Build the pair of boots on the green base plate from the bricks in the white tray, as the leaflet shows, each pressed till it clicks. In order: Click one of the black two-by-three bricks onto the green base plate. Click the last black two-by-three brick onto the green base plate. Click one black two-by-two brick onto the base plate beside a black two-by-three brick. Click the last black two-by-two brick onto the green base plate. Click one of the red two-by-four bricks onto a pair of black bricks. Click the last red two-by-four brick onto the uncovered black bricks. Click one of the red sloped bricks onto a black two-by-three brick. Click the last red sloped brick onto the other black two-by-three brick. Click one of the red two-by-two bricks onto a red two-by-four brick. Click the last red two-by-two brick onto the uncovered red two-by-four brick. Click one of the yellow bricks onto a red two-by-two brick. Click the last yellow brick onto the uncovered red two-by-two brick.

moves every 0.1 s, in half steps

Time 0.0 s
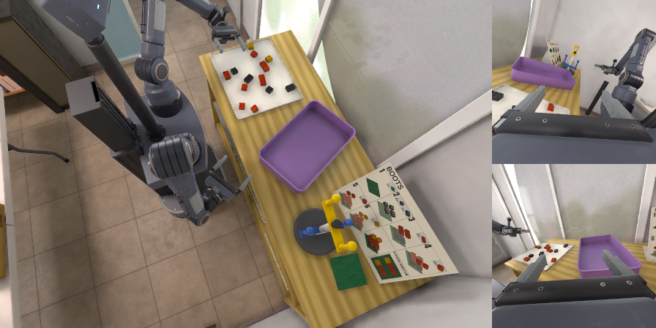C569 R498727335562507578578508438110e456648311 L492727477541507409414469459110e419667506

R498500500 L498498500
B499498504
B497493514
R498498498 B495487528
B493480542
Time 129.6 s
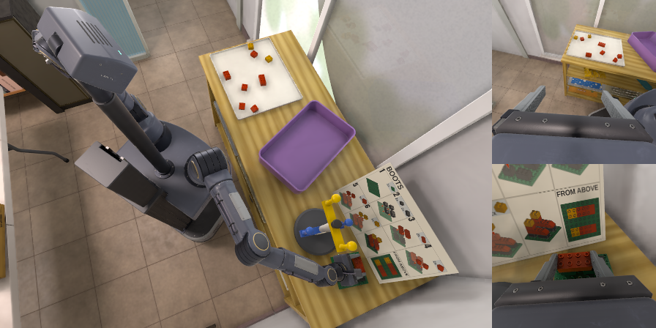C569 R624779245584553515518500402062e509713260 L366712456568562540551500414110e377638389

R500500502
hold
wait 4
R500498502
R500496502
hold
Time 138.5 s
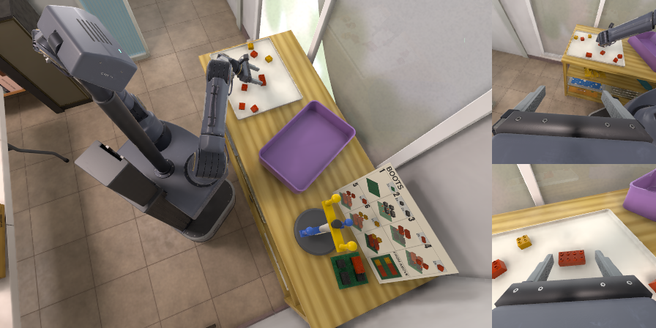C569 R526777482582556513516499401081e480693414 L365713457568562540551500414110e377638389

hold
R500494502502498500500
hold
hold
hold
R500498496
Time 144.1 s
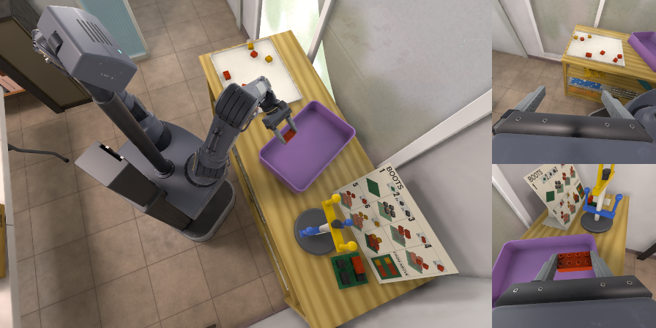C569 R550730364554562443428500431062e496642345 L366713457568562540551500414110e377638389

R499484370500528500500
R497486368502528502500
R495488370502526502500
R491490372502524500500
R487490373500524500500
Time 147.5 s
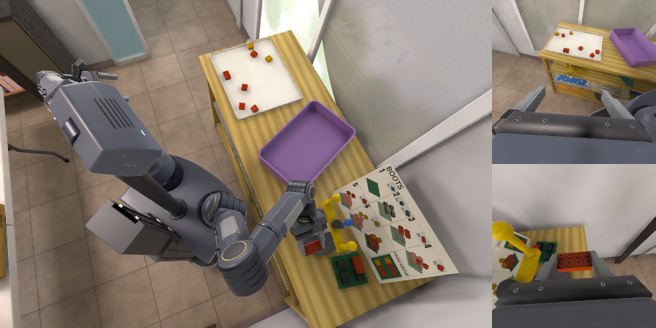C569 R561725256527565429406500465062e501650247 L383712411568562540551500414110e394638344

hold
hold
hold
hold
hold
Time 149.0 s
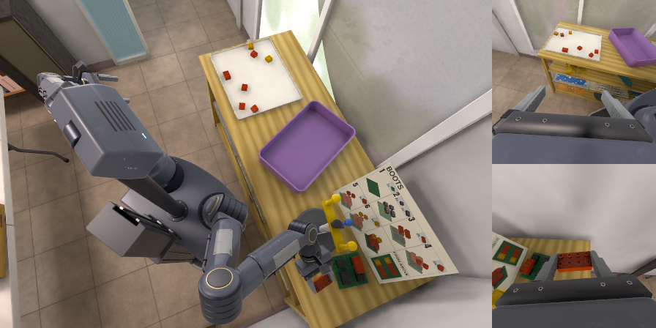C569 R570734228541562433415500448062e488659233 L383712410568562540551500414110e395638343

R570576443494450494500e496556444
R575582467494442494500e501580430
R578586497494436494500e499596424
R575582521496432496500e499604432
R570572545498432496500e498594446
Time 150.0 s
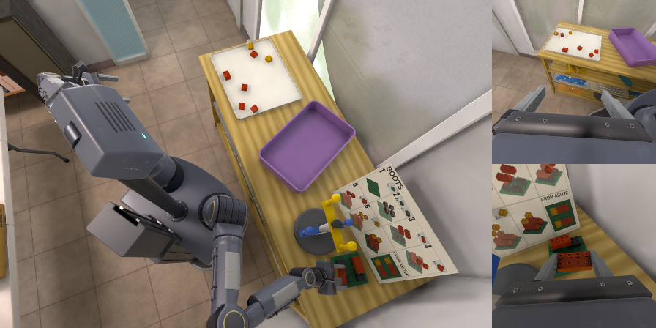C569 R601767236583555501501500400062e491692210 L383712410568562540551500414110e395638343

R519516537500470500500
R513510525500480500500
R505504514500490502500
R502500506
hold
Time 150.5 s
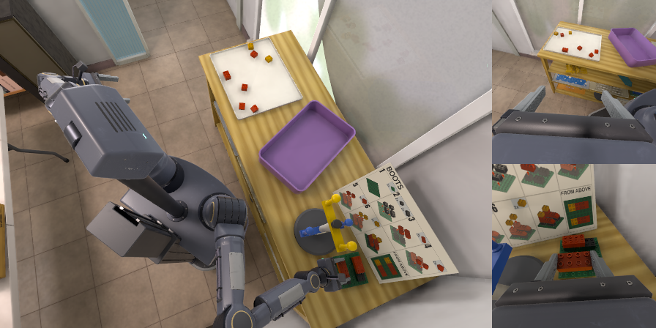C569 R604769242582556514517500402062e495693210 L383712410568562540551500414110e395638343

hold
hold
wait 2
R514514503
R526530505500498498500
R528538507
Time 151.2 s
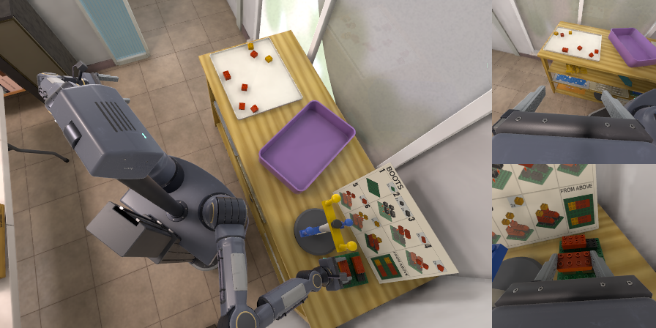C569 R607773242582556515518500402062e498697209 L383712410568562540551500414110e395638343

R518534503
R508524502
R500514502
hold
R500500500
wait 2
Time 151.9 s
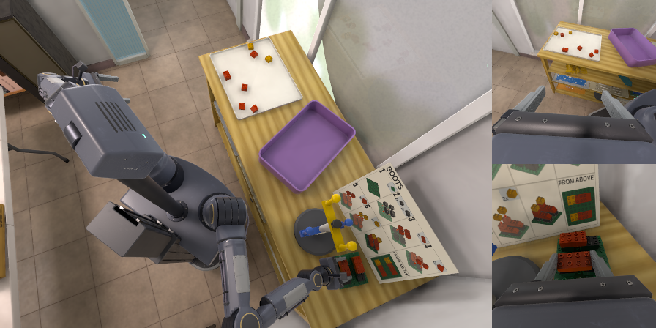C569 R609778242582555515518500402062e500704208 L383712410568562540551500414110e395638343

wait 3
R498500502
R496500502
R496502500
hold
R500502502
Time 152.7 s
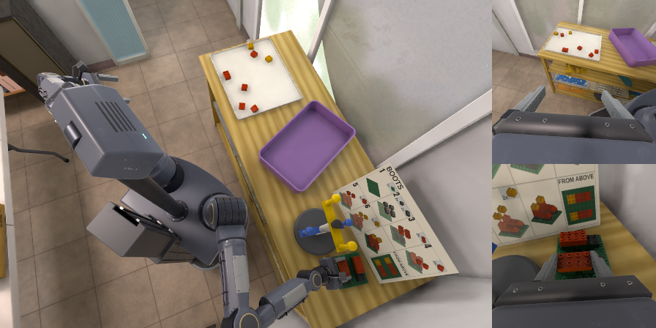C569 R608779242582555515518500402062e500704207 L383712410568562540551500414110e395638343

R500502502
R500504502
R500504500
hold
hold
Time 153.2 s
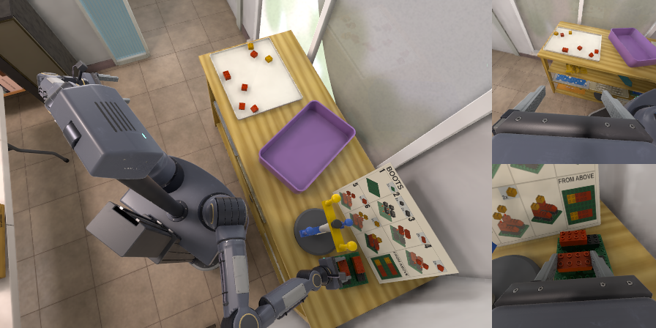C569 R608779242582555515518500402062e500705207 L383712410568562540551500414110e395638343

R500504500500500502500
hold
hold
R500510500
R500516500498500502500
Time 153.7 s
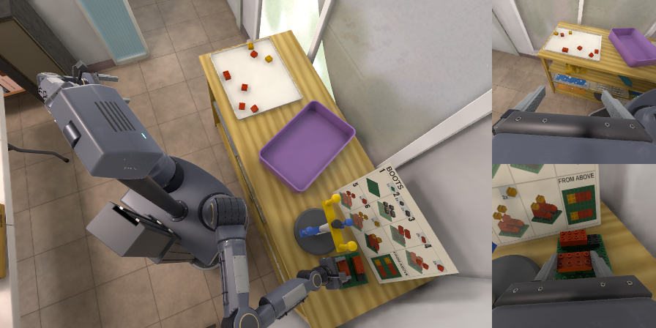C569 R608779242582555515518500402062e500705207 L383712410568562540551500414110e395638343

R498524500498500504500
R498532500498500506500
R498538500
R498544500498500508500
hold
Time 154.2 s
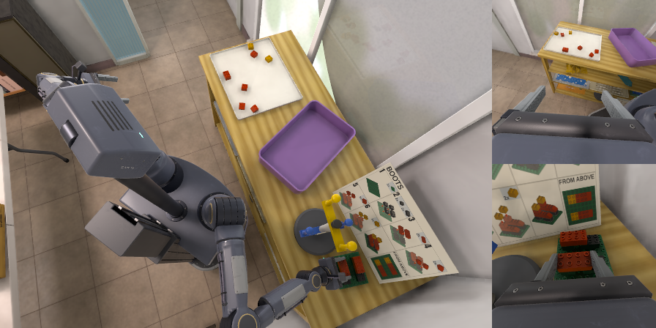C569 R608779242582554517519501402062e499707207 L382713411568561540551500414110e395638343

R498546500496502510500
hold
hold
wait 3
R498524500498500504500
R500506502500500500500
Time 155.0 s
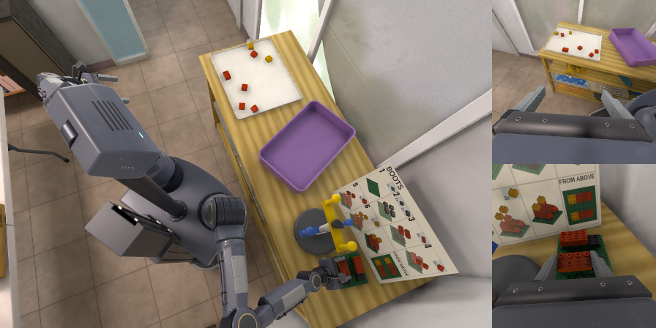C569 R608779242582554517519501402062e499707207 L383713410568562540551500414110e395638342

R500502502
R502496502
hold
hold
hold
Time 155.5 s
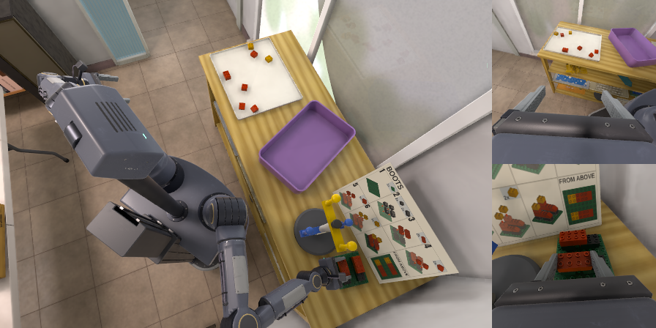C569 R609779242582555517519501402062e499706207 L383712410568562540551500414110e395638342

hold
hold
hold
R500498502
R500496502
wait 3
R500502502
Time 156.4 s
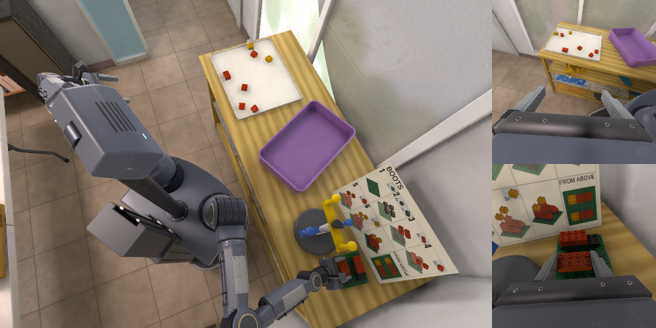C569 R609779242582554517519501402062e499706207 L383712410568562540551500414110e395638343

hold
R500504500
hold
R498504502
hold
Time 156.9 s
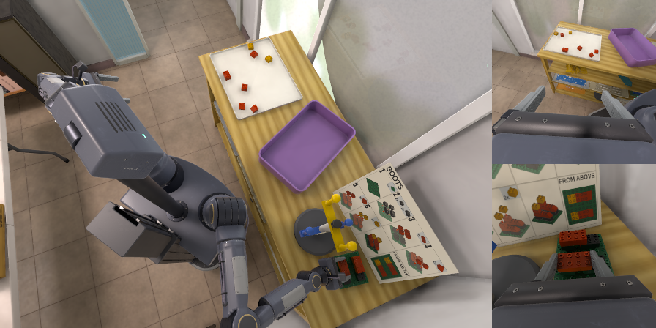C569 R609779243582554517519501402062e499707207 L383712410568562540551500414110e395638343

hold
R500502500
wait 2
R500508500498500502500
R500512500496500504500
R500518500496500506500
R498526500
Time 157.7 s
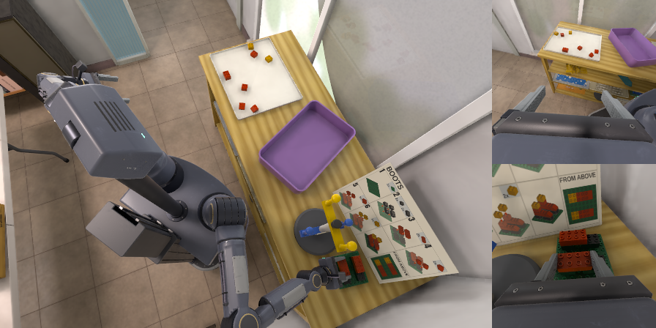C569 R609780243582555516519500402062e500707207 L383713410568562540551500414110e395638343

R498530500498500506500
R498532500498500508500
R498534500
hold
hold
R498518500500500502500
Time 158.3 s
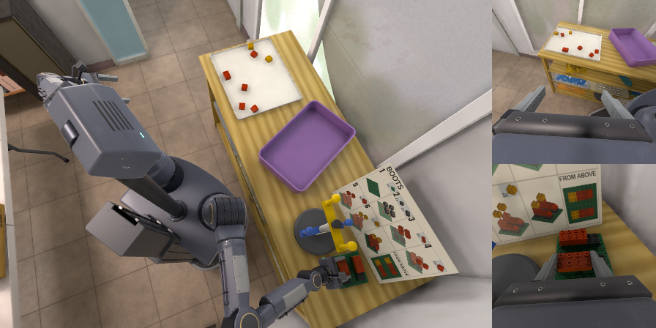C569 R609780243582555516519500402062e501706207 L382713411568561540551500414110e395638343

R500504502500498500514
R502500502
hold
hold
hold
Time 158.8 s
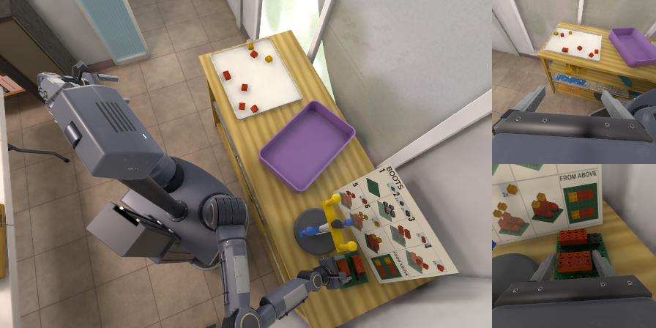C569 R609780243581555517520500402076e500706207 L383712410568562540551500414110e395638342

hold
hold
hold
R484486497
R470470495
R460460492
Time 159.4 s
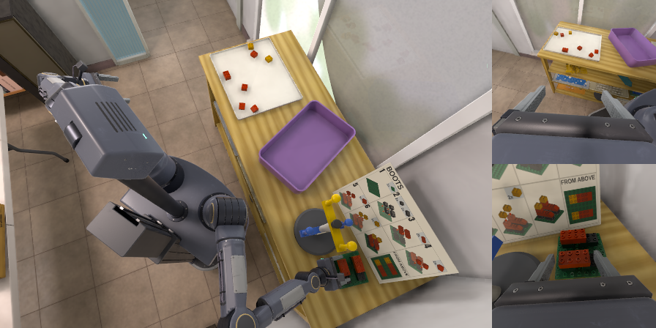C569 R605776242581555517520500402076e497703207 L383712410568562540551500414110e395638343

R454458496500498500496
R440464504500490500500
R423470513500480500490
R403472522500468500500
R387472533500458502495
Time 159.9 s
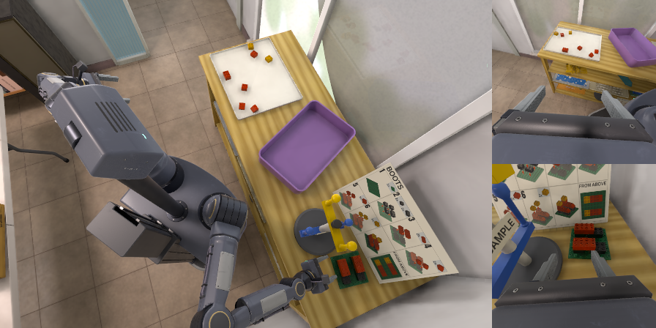C569 R586768245577556530536500407061e480692211 L383712410568562540551500414110e395638342

R378470543498452504500e412450536
R378466549498448504492e422450541
R380460557496442504500e438448546
R385456563496438504497e456446548
R395454572494432506500e476446545
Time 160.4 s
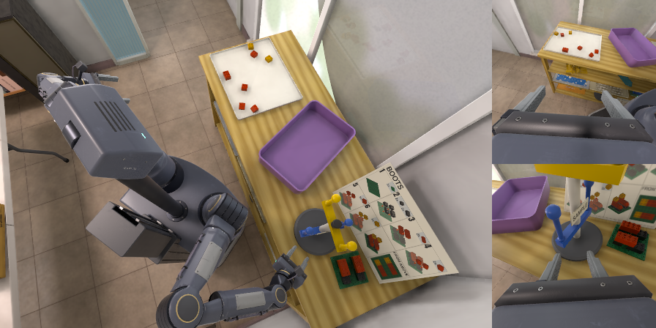C569 R555758258553560560575499434050e462678222 L383713410568562540551500414110e395638343

R405450582494430506500e496448540
R416448589492428506500e513450535
R430450595490428506500e527454527
R446454606488426504500
R461460615488428502500
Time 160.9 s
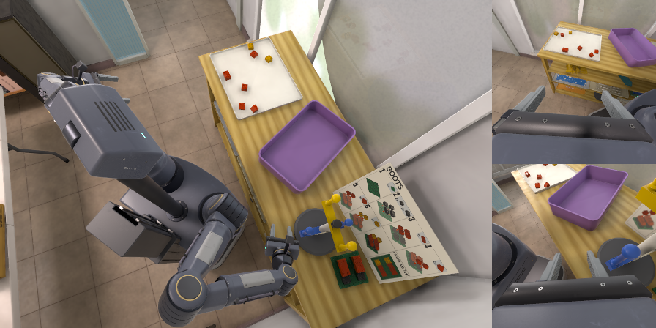C569 R537745283507568573600500491050e466665231 L383712410568562540551500414110e395638343

R475468617488434500500
R483474621486436499500e608466512
R491482624488442498500
R499488622488450496500
R501496624488456494500
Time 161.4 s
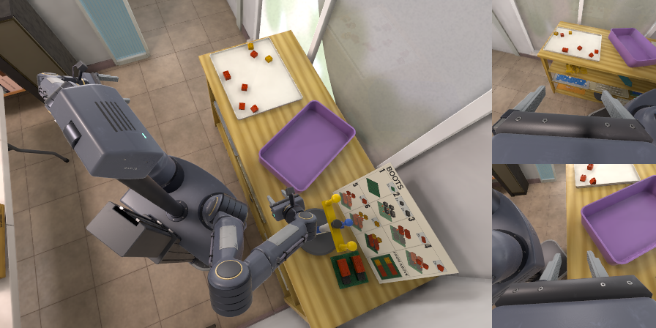C569 R534741313473577558591500542050e494655238 L383712410568562540551500414110e395638343

R501502626490462494500
R497508626490468492500
R491512626490476492500
R483520623490484492500
R477524621492490492500
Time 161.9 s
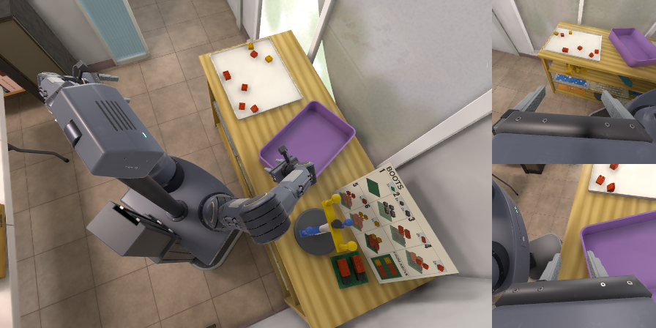C569 R531744344465584542578501562050e513642273 L383712411568562540551500414110e395638343

R471530621492496490500
R467532619492502490500
R463536615492508490500e475504627
R463536613494512492500e467512619
R461536611494516492500
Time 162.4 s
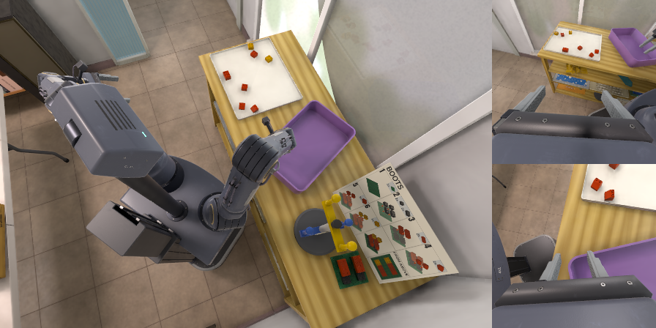C569 R521754374473589536581501559050e508642308 L383713411568562540551500414110e395638343

R459538612492520492500
R459540612490522492500
R461540613490526492500
R463538615490530492500
R467538617488532492500
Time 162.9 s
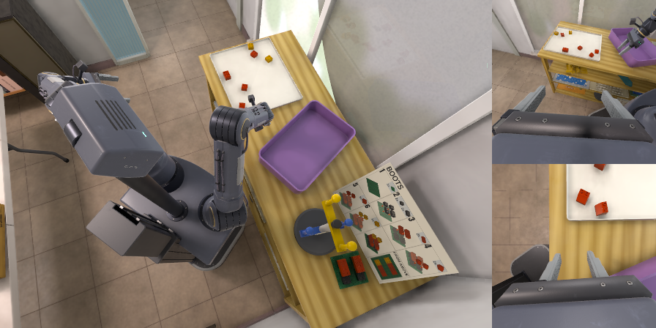C569 R511764402486594530591501541050e492651336 L383713411568562540551500414110e395638343

R471538615486536493500
R473538615486538493500
R476536607486540495500
R480532597488540496500
R483528583488536498500
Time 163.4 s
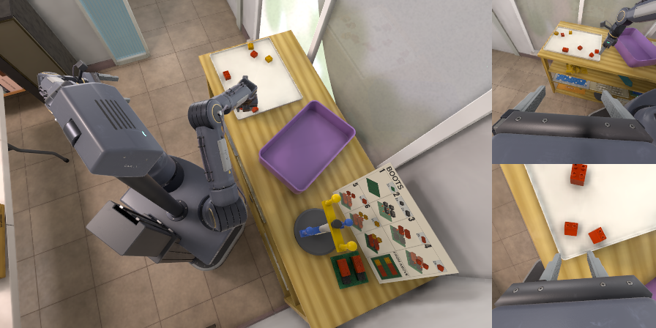C569 R504775430498598519600500508050e472675358 L383713411568562540551500414110e395638343

R483522567490532498500
R486518547492526500500
R489512532496518500500
R495506516498510500500
hold
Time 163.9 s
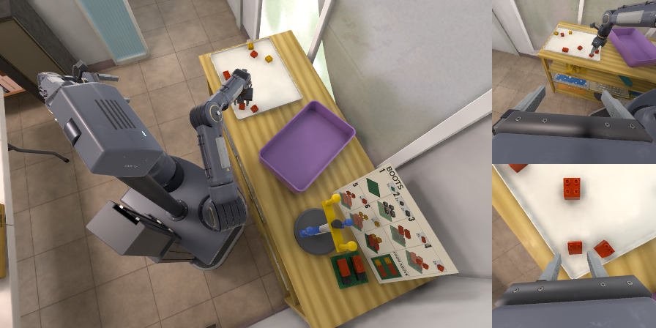C569 R501778439502599513600499491050e470690365 L383713411568562540551500414110e395638342

hold
hold
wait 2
R500496496
hold
R502496496
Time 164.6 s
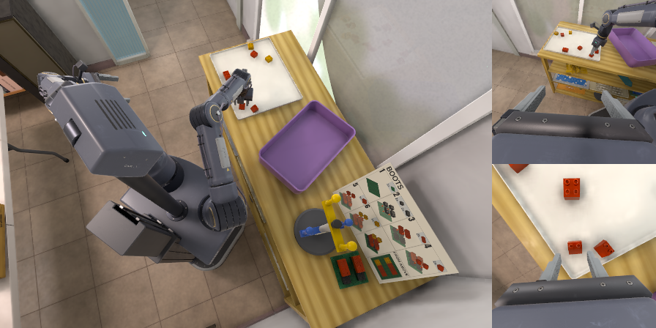C569 R501778439502599514600500491050e470690365 L383713411568562540551500414110e395638343

hold
hold
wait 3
R502510502
R504524508502502502500
R504532508
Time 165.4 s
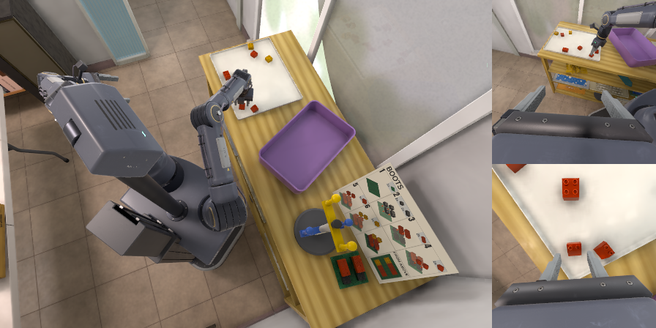C569 R502780440501599514600500491050e471691366 L383713411568562540551500414110e395638343

R502532506
R502526502
R502520500
R500510500
hold
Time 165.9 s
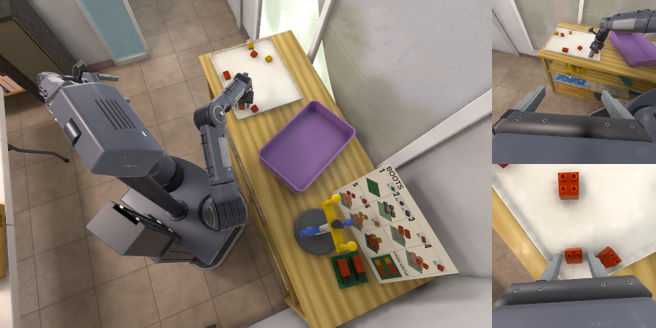C569 R502787441501599514600500490050e473696368 L383713411568562540551500414110e395638342

hold
R500498498500500500460
R502498498500500500460
R502498496500500500460
hold
R500498498500500500464
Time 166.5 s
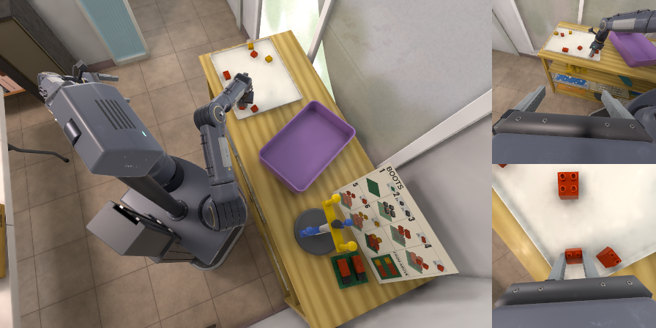C569 R502787441501599514600500490030e473696368 L383713411568562540551500414110e395638343

hold
hold
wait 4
R500478496
R500456494
R500438494
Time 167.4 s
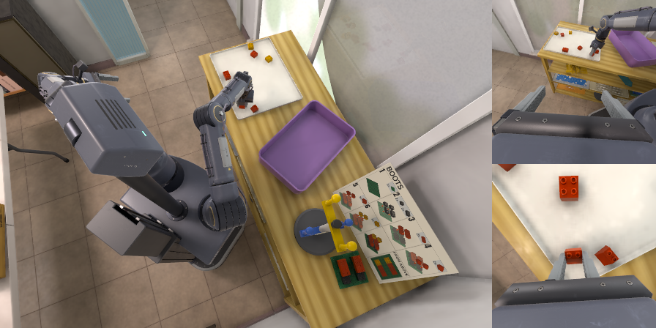C569 R502783441501599514600500490030e472693367 L383713411568562540551500414110e395638343

R502438492500498500500e493470486
R513434484502490500500
R527430473504480500500
R548418454506466500500
R567410437506454500500
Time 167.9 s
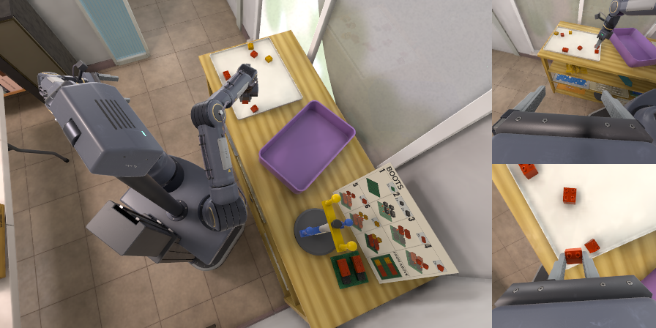C569 R507765436499599517600500504030e474679361 L383713411568562540551500414110e395638343

R575408421508446500500
R578412411508444502500
R578416403506446502500e565420429
R578420399506448502500e567430427
R574426393506450504500e567438421
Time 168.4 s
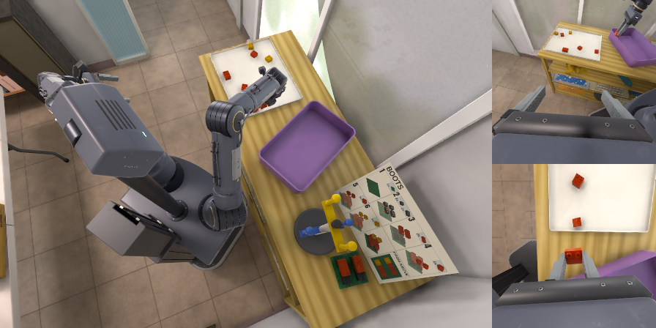C569 R527743414488597521587500550030e490657343 L383713411568562540551500414110e395638343

R575430385508450506500e570446415
R569436381506452506500
R565438377506454506500
R557442374506458506500
R553446366506460508500
